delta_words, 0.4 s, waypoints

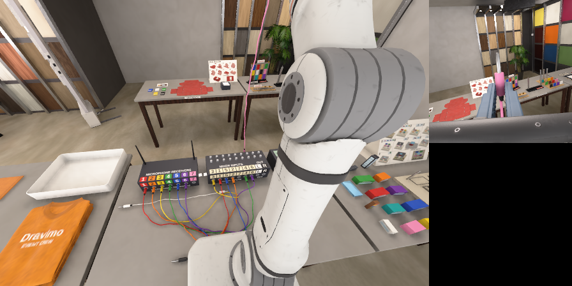R 190 -107 696, 21 0 98, 98 1 -21, 13. Base. Camera 1643, 0 68 74, 100 0 0

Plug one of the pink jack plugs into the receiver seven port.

R left 41 up 99 near 8 tipaway 10 ccw 9 tipright 2 close 13 B500500500
